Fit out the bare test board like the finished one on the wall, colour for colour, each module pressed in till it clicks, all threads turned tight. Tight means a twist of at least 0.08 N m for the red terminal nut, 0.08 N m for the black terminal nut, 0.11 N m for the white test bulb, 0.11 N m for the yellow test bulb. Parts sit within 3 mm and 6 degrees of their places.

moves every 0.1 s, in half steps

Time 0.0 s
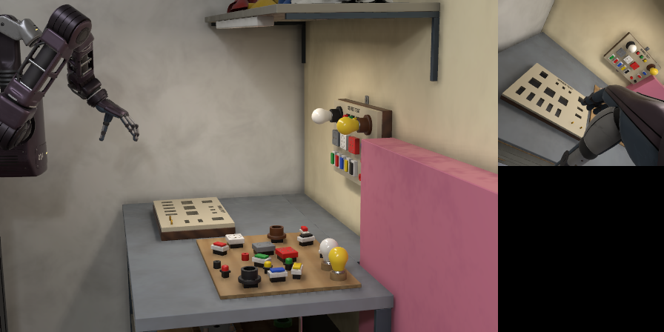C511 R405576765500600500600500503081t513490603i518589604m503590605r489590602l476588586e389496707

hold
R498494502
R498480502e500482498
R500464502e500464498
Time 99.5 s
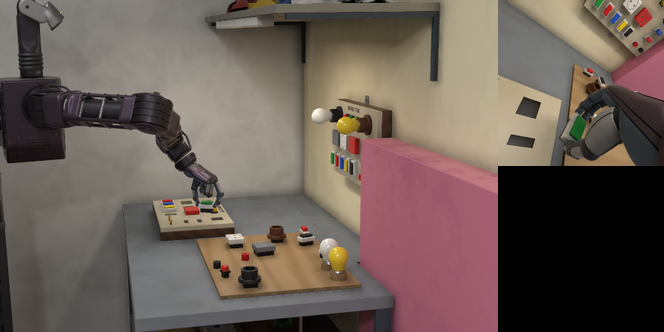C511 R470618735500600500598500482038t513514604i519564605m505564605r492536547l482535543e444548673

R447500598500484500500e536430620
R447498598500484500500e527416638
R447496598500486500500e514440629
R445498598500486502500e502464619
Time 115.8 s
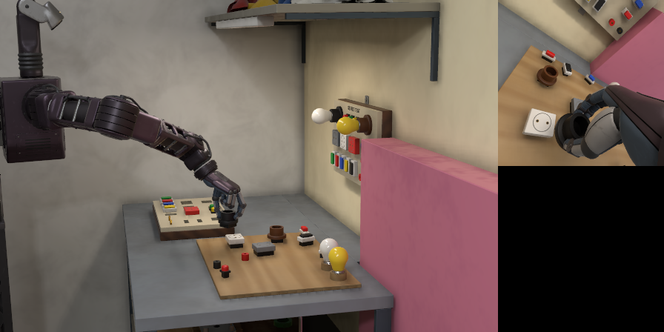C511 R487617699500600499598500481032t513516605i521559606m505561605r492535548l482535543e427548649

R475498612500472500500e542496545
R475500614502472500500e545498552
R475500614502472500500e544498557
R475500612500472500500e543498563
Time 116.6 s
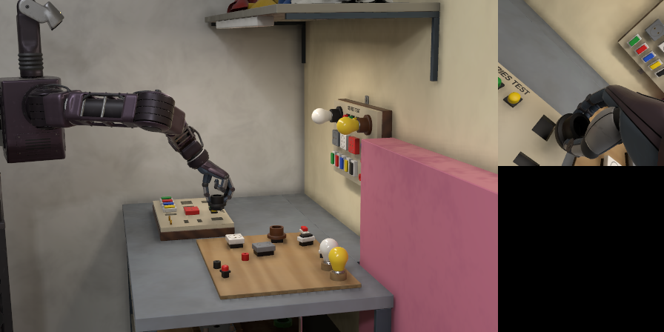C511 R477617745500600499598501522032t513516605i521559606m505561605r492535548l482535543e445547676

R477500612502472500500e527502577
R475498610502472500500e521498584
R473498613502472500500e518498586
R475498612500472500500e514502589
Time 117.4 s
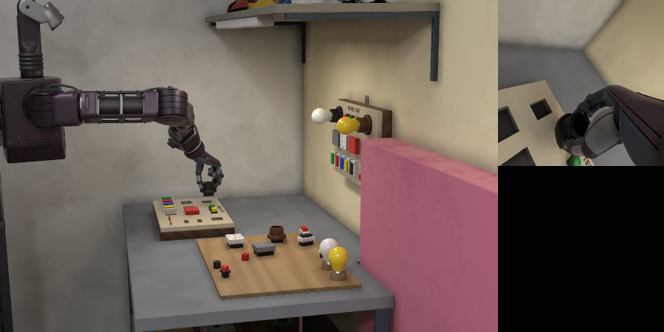C511 R468617791499600500581501559032t513516605i521559606m505561605r492535548l482535543e450548712

R480506590502476498500
R485518567500482500500
R489522540500488500500t503511498i498493498r499501499
hold
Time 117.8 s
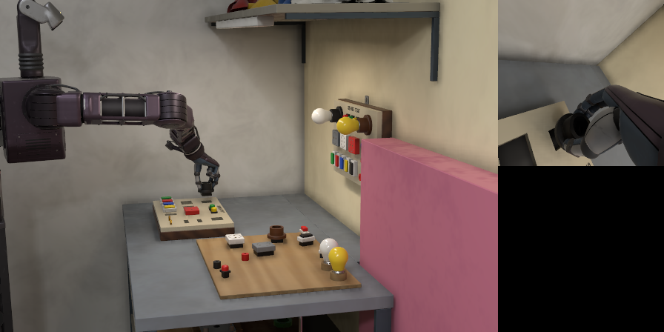C511 R465621803500600499573501568032t514515605i520559605m505560605r491536547l482535543e448552724

R496502503
hold
Rt500511498
hold
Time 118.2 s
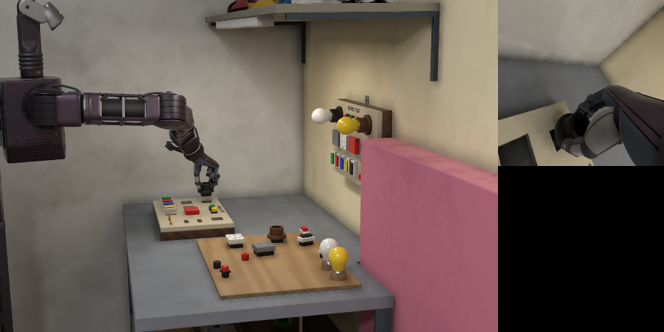C511 R465621803500600500573500568032t514515605i520560605m505560605r491536547l482535543e448552724

R498500500500500498500
R498510502492502489500
R498522502487502480500e490500534
R496522503490502483500e492504527
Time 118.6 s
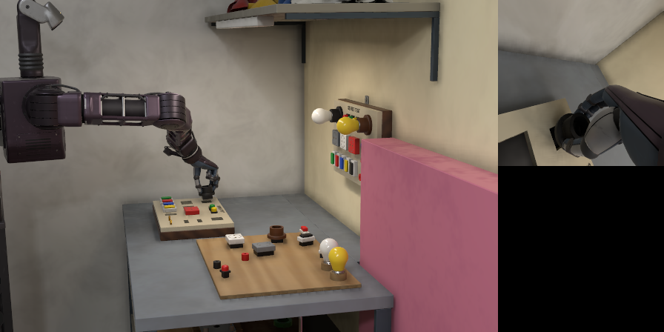C511 R466624803509599494574498567032t514515605i520560605m505560605r491536547l482535543e447553727

R496514503
R498508500
R498506498t499511498i500494499
R494504503
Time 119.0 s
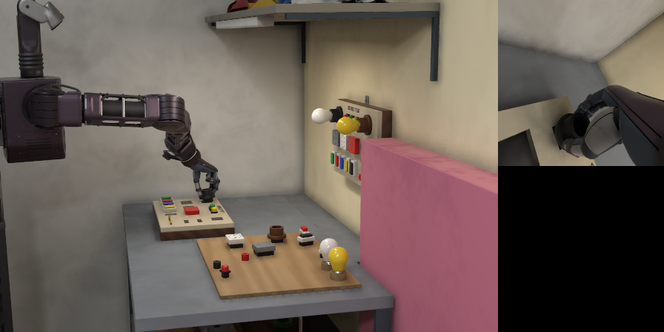C511 R466626803510599493574497567032t513515605i520560605m505560605r491536547l482535543e447554729

R491502505
R496502503505500509500
R503504495510500517500
R507506495510500517500
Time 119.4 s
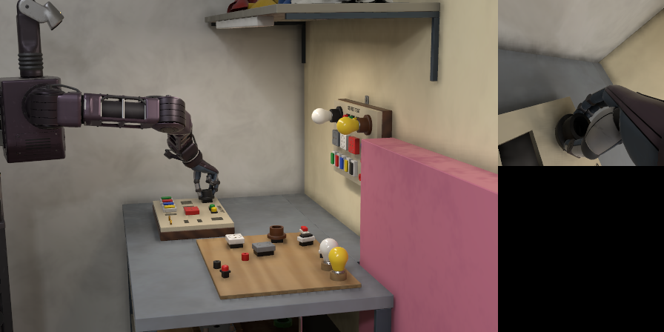C511 R466627803503600498574499567032t512515605i520559605m505560605r491536547l482535543e447555727

R503506495507500509500
R502506498
hold
hold
R498514498
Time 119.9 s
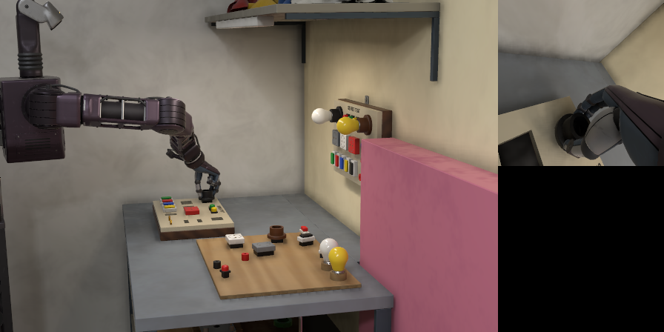C511 R466627803500600500574500567032t513515605i520559605m505560605r491536547l482535543e447556725

R497524496
R495532497
R495536495
R495544493
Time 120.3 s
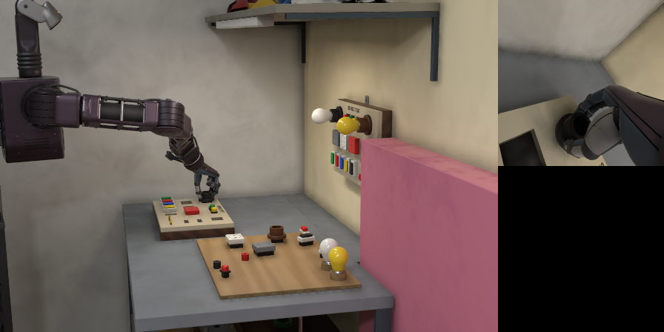C511 R465629803501600501574499567032t512516604i520560605m505561604r491536547l482535543e447558725

R495546495
R495544493
R497542494
R500528498
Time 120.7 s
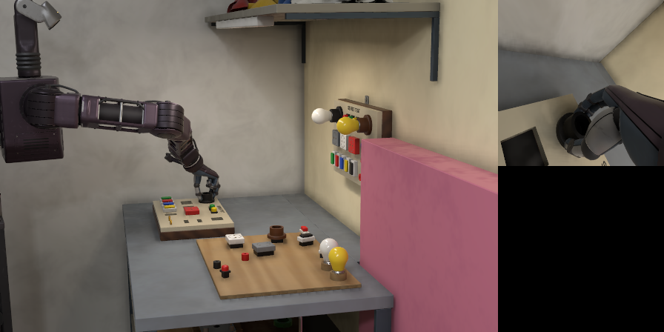C511 R465629803502600502574497567032t512517604i520561605m505562604r491536547l482535543e447559724

R500514500e499494508
R502506500
R500502500
hold
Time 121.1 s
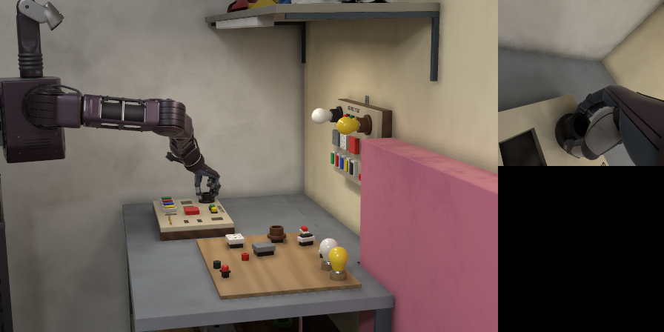C511 R466629803500600501574499567032t512515604i520560605m505560605r491536547l482535543e447557725

R498502500
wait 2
R498500500t500506500i499497500m500498500
Rt500501500i501500500m500500501
R498498500t500498500i500502500m500502500
R498492498t500496500i500504500m500504500
